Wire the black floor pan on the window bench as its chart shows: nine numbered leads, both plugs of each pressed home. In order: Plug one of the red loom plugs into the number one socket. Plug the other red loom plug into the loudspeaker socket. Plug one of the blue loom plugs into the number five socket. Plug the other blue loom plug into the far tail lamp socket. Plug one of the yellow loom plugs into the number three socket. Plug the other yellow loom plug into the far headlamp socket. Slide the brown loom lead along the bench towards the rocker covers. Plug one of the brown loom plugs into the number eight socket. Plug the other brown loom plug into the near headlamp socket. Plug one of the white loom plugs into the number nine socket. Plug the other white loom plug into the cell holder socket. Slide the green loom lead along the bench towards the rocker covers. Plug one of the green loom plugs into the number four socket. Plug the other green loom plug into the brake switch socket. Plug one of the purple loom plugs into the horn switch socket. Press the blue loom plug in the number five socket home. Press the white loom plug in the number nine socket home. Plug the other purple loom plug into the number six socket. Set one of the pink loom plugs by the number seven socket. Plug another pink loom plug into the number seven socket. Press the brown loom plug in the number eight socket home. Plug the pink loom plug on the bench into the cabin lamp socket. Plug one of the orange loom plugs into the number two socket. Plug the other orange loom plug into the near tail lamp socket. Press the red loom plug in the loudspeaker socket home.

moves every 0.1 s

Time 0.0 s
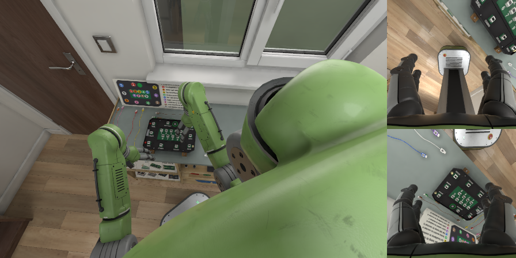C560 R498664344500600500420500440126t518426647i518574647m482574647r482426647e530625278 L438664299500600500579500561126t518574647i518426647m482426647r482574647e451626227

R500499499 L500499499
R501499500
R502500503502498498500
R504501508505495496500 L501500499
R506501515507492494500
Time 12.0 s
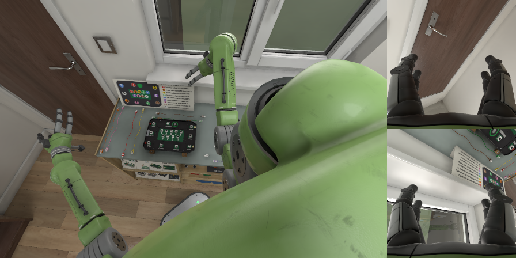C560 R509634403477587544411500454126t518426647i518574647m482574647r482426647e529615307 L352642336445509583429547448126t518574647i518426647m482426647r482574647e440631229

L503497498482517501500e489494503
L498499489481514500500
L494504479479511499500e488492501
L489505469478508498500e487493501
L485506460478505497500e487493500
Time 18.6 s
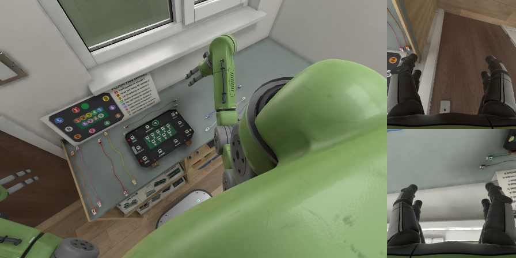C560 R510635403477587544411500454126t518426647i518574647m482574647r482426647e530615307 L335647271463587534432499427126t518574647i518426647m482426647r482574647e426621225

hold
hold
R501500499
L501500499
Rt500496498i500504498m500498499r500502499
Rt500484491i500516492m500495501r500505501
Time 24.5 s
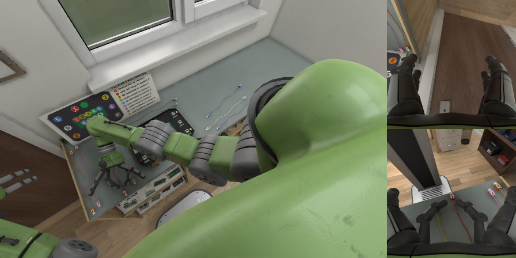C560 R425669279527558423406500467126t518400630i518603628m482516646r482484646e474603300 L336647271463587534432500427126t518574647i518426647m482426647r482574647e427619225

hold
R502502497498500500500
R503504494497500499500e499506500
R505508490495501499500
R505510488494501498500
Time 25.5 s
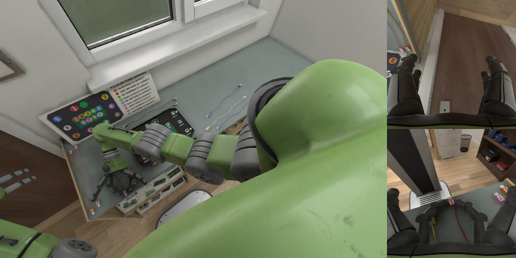C560 R426674274528550418405500467126t518400630i518603628m482516646r482483646e472607299 L336646271463587534432500427126t518574647i518426647m482426647r482574647e427619225

Rm500501501r500502501
Rm500501502r500503501
Rm500502502r500505501
Rm500503502
Rm500504501r500506500
R502502498
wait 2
Rm500484494r500517493
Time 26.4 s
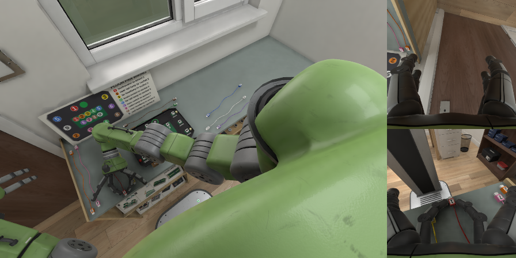C560 R426674274529550418405501467126t518400630i518603628m482517647r482484648e472607299 L336646271463587534432500427126t518574647i518426647m482426647r482574647e426619225

hold
Rr500514494
Rm499490496r499510496
Rm498490496r499510496
Rm498490496r499510496
Rm498490496r498509497
Rm498490496r498509497
Rm498490496r498508497
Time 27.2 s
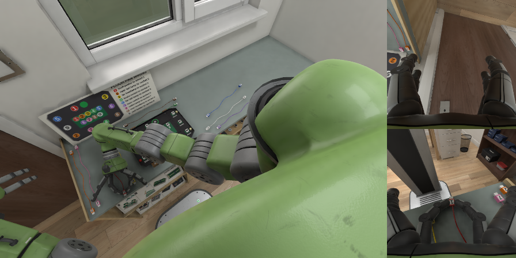C560 R426674274528550418405500467126t518400630i518603628m482512646r482489646e472607299 L336646271463587534432500427126t518574647i518426647m482426647r482574647e427619225

Rm498490496r498508497
Rm498490496r498507497
Rm498490496r498507498
R503501499m497490496r497506498
R503498499m497491496r497506498
R503493500m497490496r497506498
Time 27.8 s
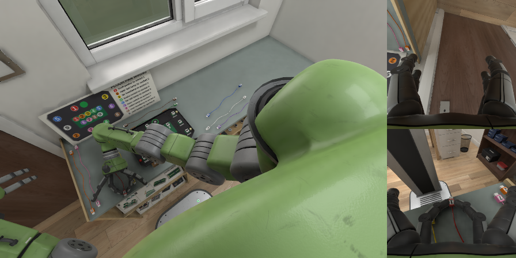C560 R427673273528550418405500467126t518400630i518603628m482512645r482488647e473607299 L336646271463587534432500427126t518574647i518426647m482426647r482574647e427619225

R502484503502500502500m497489496r497508497e511503497
R501475507505499505500m497490496r497510496e514500496 Le500500500
R501468513509497508500m497491497r497511496
R500464519513496511500m497491497r497511496
R500467526517495513500m497491497r497511496
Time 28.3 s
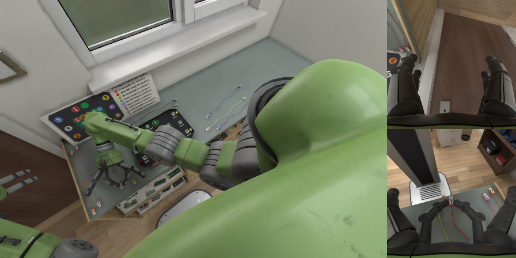C560 R426661280523565428407493464126t518400630i518603628m482511645r482487647e480606297 L336648271463587534432500427126t518574647i518426647m482426647r482574647e427621225

R501472531520494515500
R502480535522494516500
R503489537523495516500e521503493 Le499501500
R505495538524495516500e523508492
R507499538525495515500e525514491 Le499499500
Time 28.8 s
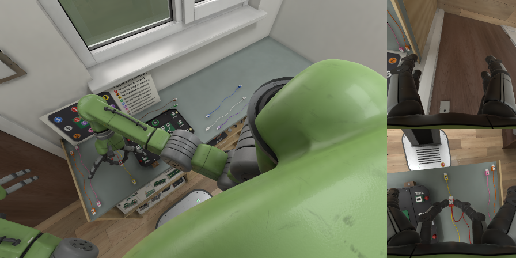C560 R426654300505592462414484451126t518400630i518603628m482511645r482487647e492605293 L336647271463587534432500427126t518574647i518426647m482426647r482574647e427620225

R511501538525496514500e527521489 Le500497500
R514501538526497513500
R518501537527498513500
R522499536527499512500
R527497535527499511500
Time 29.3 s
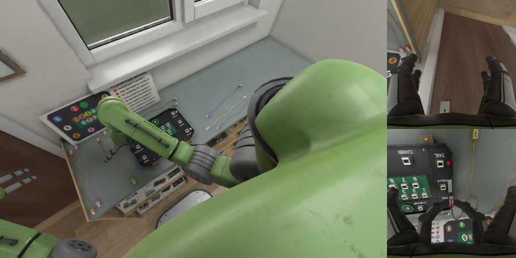C560 R433654320483598506420490441126t518400630i518603628m482511645r482487647e508618287 L336646271463587534432500427126t518574647i518426647m482426647r482574647e427619225

R530495533526500510500
R529495527523501509500
R526497521519501507500
R519499514514501504500
R512500508508501502500
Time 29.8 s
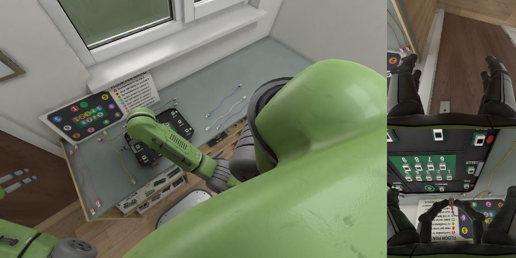C560 R445652333471588537420499440126t518400630i518603628m482511645r482487647e525629279 L335646271463587534432500427126t518574647i518426647m482426647r482574647e426619225

R505500503504501501500
hold
hold
hold
hold
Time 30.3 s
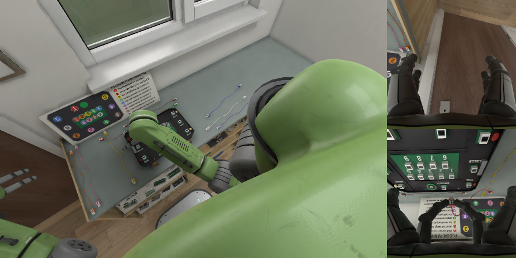C560 R445652333471587539420500440126t518400630i518603628m482511645r482487647e526629278 L336646271463587534432500427126t518574647i518426647m482426647r482574647e426619225

hold
hold
R501501499
hold
hold
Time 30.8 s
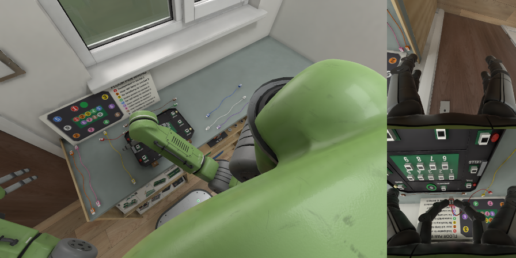C560 R445652333471587539420500440126t518400630i518603628m482511645r482487647e527629278 L336646271463587534432500427126t518574647i518426647m482426647r482574647e426619225

R501499500
hold
R501500500
R500504500499501501500
R500509500499502503500
R500517500498503504500
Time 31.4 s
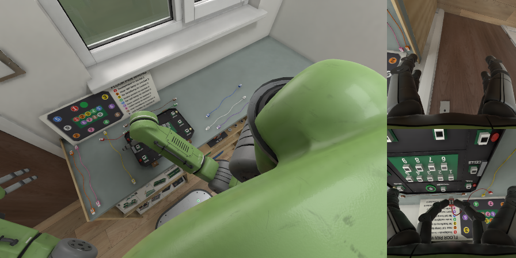C560 R445654333470587538419498442126t518400630i518603628m482511645r482487647e527630278 L336646271463587534432500427126t518574647i518426647m482426647r482574647e427619225

R500524499498503503500
R500527499499502502500
R501525500
R501518500
R501510499
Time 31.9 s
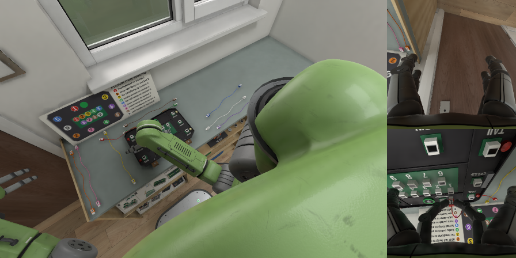C560 R445666333469587538417495444126t518400630i518603628m482511645r482487647e530633276 L335646271463587534432500427126t518574647i518426647m482426647r482574647e426619225

R501504499
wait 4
R501500500
hold
R502501500
R502502500
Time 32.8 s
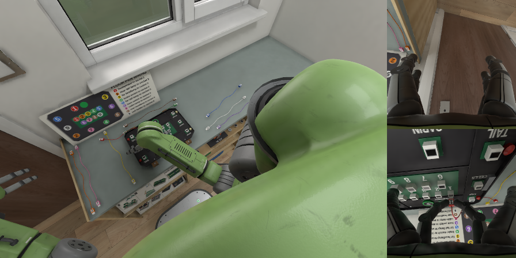C560 R445668333469587538417494444126t518400630i518603628m482511645r482487647e531633276 L335646271463587534432500427126t518574647i518426647m482426647r482574647e426619225

R502504500
R501504499
R501504499
R501504500
R501504500
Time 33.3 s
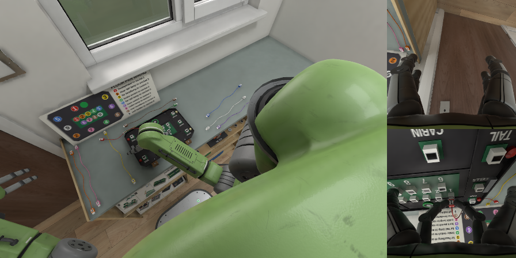C560 R445669333468587538417495444126t518400630i518603628m482511645r482488647e531633276 L335646271463587534432500427126t518574647i518426647m482426647r482574647e426619226

hold
Rt500506505r500512496
Rt500511509r500513495
Rt500513510m500504500r500496500
Rt500512509m500507500r500492500
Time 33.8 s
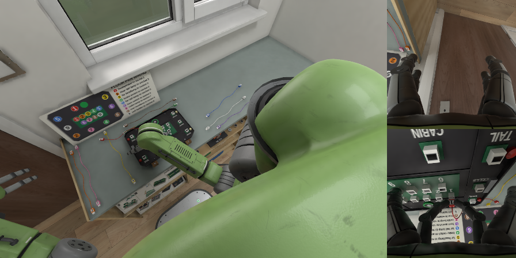C560 R445669333469587539417495444126t519406635i518603628m482512645r482488647e531633276 L335646272463587534432500427126t518574647i518426647m482426647r482574647e426619226

R500503501499500501500t500510507m500508499r500491499
Rt500506505r500493500
Rt501502501m500499500r500500501
Rt501496497m500496501r500503501
Rt501489490r500505500
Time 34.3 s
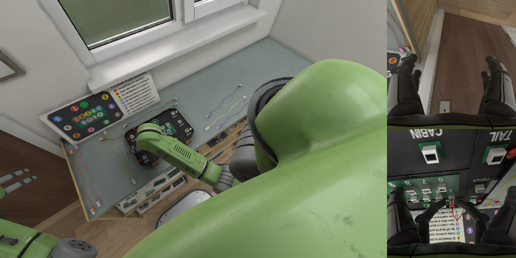C560 R445669333470587539416496445126t518405636i518603628m482517645r482481647e531633276 L335646272463587534432500427126t518574647i518426647m482426647r482574647e426619226

Rt501487488m500497500
hold
Rt499494494
Rt499501500
Rt499506505m500500501
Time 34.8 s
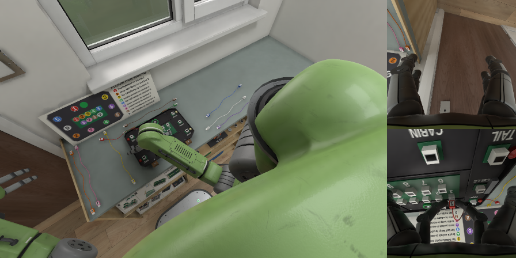C560 R445670333469587538417494445126t519394625i518603628m482515645r482484647e531633275 L335646271463587534432500427126t518574647i518426647m482426647r482574647e426619225

Rt500507505r500499500
Rt500506504
R500498500500499500500t500510507
R500496502501498499500t499515510
R499495503502498498500t499517511
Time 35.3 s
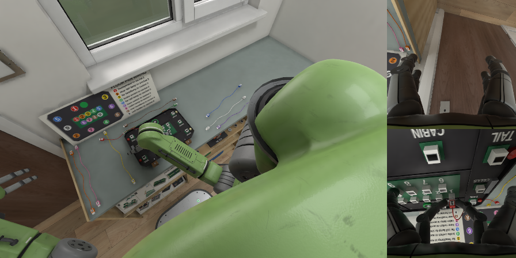C560 R445669334469587538417495444126t520402631i518603628m482515646r482484647e531633276 L335646271463587534432500427126t518574647i518426647m482426647r482574647e426619225

R498494503502497498500t497512509
R498496503501497498500t497512508
R499496503501497499500t499506505
Rt501493496
Rt503485490
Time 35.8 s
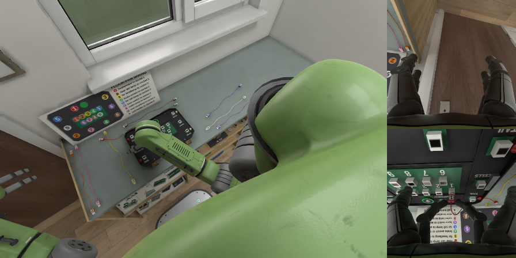C560 R444667335470587539419499441126t517416642i518603628m482515646r482484647e529633276 L336646271463587534432500427126t518574647i518426647m482426647r482574647e427619225

R502499499500500500500t502484490
hold
R501500500t500494496
Rt500496496m500490498r500508500
Rm500488497r500513497
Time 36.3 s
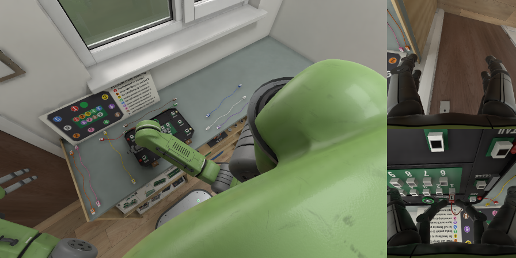C560 R444667335471587539419500441126t519399630i518603628m482513646r482484647e529633277 L336646271463587534432500427126t518574647i518426647m482426647r482574647e426619225

Rt500499499m500489497r500513497
Rt500501500m500486494r500516493
Rm500484493r500516493
hold
Rt500502501
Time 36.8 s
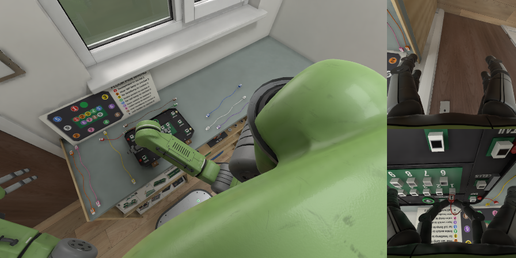C560 R444667335471587539419500441126t519399629i518603628m482510646r482488647e529633277 L335646271463587534432500427126t518574647i518426647m482426647r482574647e426619225

hold
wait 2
R501498500
R501497500
hold
hold
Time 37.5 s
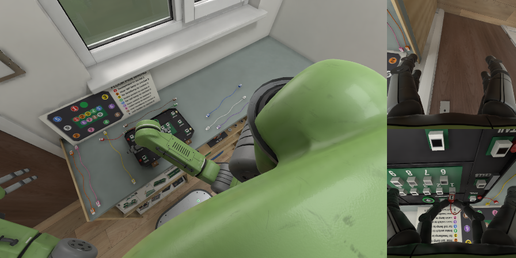C560 R444666335471587539419499441126t519401630i518603628m482510646r482488647e529633277 L336646271463587534432500427126t518574647i518426647m482426647r482574647e426619225

hold
Rt500501501m500488495r500515494
Rm500487494r500516493
hold
Rt500499500
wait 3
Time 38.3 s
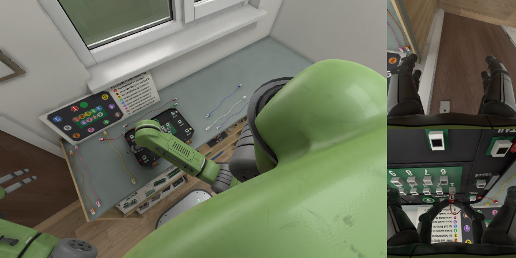C560 R444666335471587539419499441126t519400631i518603628m482510646r482488647e529633277 L335646271463587534432500427126t518574647i518426647m482426647r482574647e426619225

hold
hold
R500500499
hold
R499500499
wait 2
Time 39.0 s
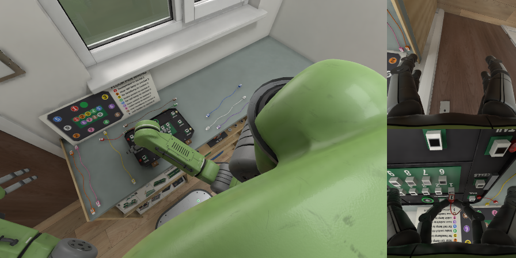C560 R444667335471587539419500441126t519400631i518603628m482510646r482488647e529633277 L335646271463587534432500427126t518574647i518426647m482426647r482574647e426619225

R500499499
hold
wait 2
R501500500
R501501499
R501502499
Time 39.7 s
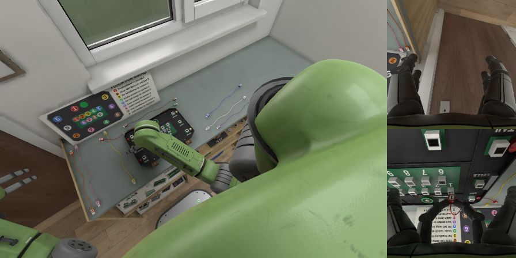C560 R444667335471587539419499441126t519400631i518603628m482510646r482488647e529633277 L336646271463587534432500427126t518574647i518426647m482426647r482574647e426619225

R502504499
R502506499
R502507499
R501508499
R502509499
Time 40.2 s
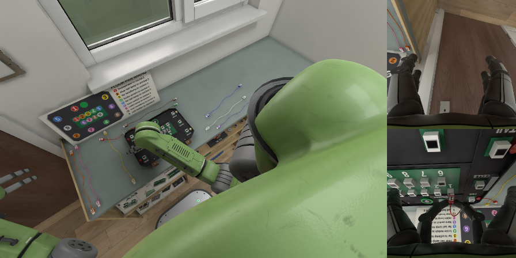C560 R443668335470587540419499441126t519400631i518603628m482510645r482487647e529633277 L335646271463587534432500427126t518574647i518426647m482426647r482574647e426619225

R502509499
hold
hold
hold
hold
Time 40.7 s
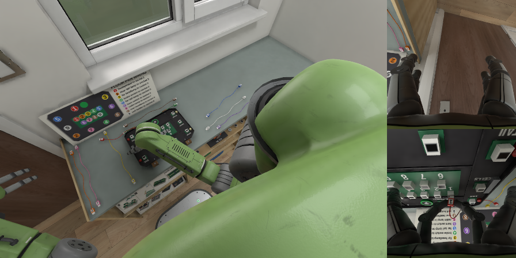C560 R443669335470587540419499441126t519400631i518603628m482510645r482487647e529633277 L335646271463587534432500427126t518574647i518426647m482426647r482574647e426619225

R501503499500500500500
R501504499
R501505499
R502505499
R502505499
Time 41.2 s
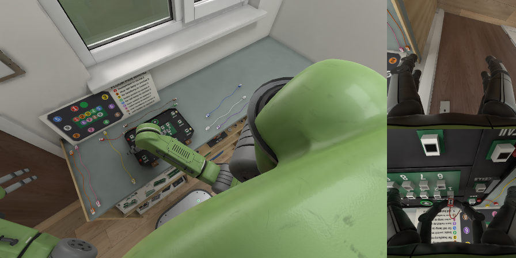C560 R443669335470586540419499441126t519400631i518603628m482510645r482487647e530634276 L335646271463587534432500427126t518574647i518426647m482426647r482574647e426619225

hold
hold
R501503499
R501502499
R501501499
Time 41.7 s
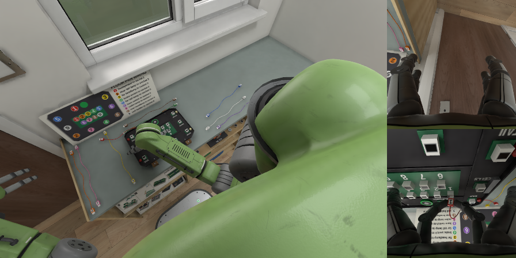C560 R443669335470586540419499441126t519400631i518603628m482510645r482487647e529633276 L335646271463587534432500427126t518574647i518426647m482426647r482574647e426619225

R502501498
R502501497
R502501497
hold
hold
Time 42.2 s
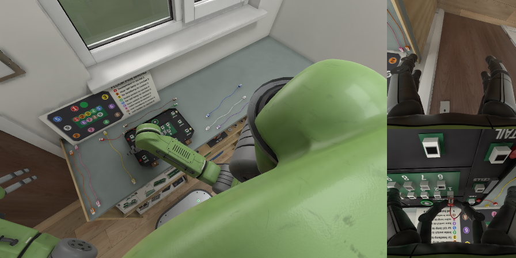C560 R444669334470587540419499441126t519400631i518603628m482510645r482487647e530633276 L335646271463587534432500427126t518574647i518426647m482426647r482574647e426619225

hold
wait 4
R502503499
R502505499500500500500
R501506499
R502506499
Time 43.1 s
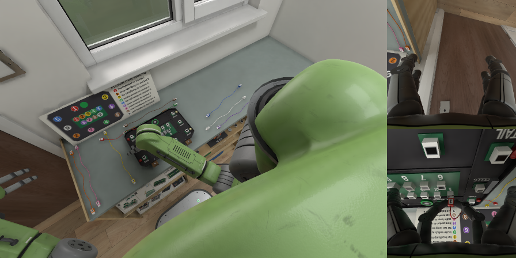C560 R444669334469586541419499441126t519400631i518603628m482510645r482487647e530634276 L335646271463587534432500427126t518574647i518426647m482426647r482574647e426619225

R502506499
hold
hold
hold
hold
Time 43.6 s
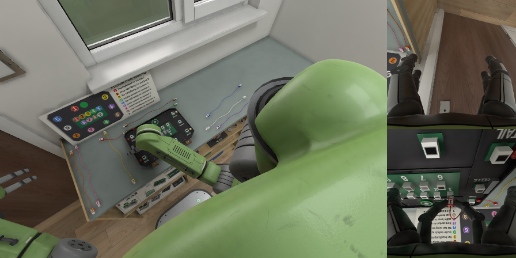C560 R443669334469586541419499441126t519400631i518603628m482510645r482487647e530634276 L335646272463587534432500427126t518574647i518426647m482426647r482574647e426619225

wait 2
R502504499
R502503499
R502500500
R502498500
R502497500
R501496500
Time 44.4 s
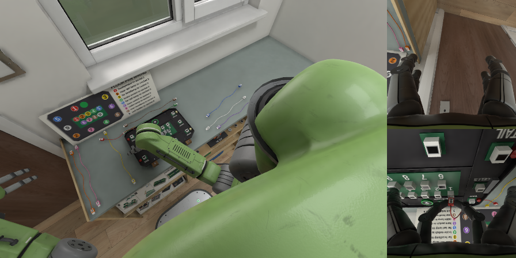C560 R444669334470587540419500441126t519400631i518603628m482510646r482487647e530633276 L336646271463587534432500427126t518574647i518426647m482426647r482574647e426619225

hold
hold
hold
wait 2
R502500500501499498500
R502500500501498496500
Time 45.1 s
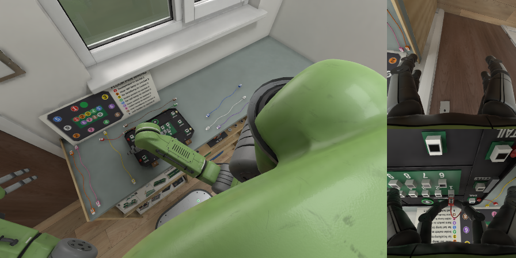C560 R444668334471587540420502440126t519400631i518603628m482510646r482488647e530633276 L335646271463587534432500427126t518574647i518426647m482426647r482574647e426619225

R501502500501499497500
R501504500
R501504500
R501504500
hold
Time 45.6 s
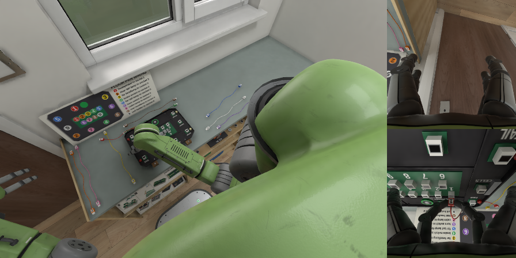C560 R444669334472587541420503440126t519400631i518603628m482510645r482488647e529633277 L335646271463587534432500427126t518574647i518426647m482426647r482574647e426619225

hold
R502502499
hold
Rt500497498m500506500r500496500
Rm500509499r500493500
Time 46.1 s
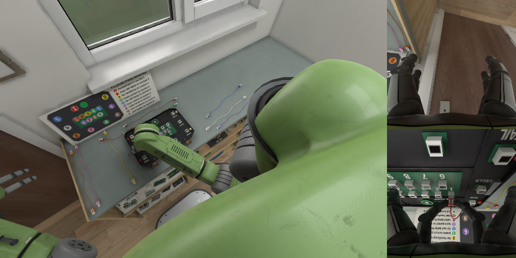C560 R444669334473587541420503440126t519398630i518603628m482512645r482486647e529633277 L335646271463587534432500427126t518574647i518426647m482426647r482574647e426619225

Rm500508499r500491500
Rm500506500
Rm500500501r500499500
Rm500497502r500503500
Rr500504500
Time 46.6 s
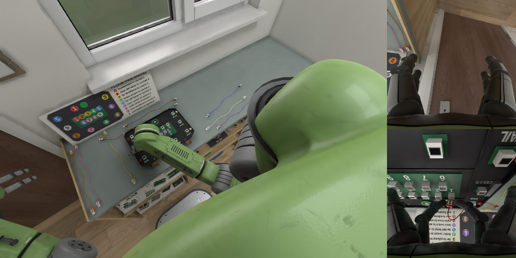C560 R444670334473587541420503440126t519397629i518603628m482517646r482481647e529633276 L335646271463587534432500427126t518574647i518426647m482426647r482574647e426619225

Rt500501500m500497501r500503500
Rr500502500
hold
Rt500501501
Rt500501500
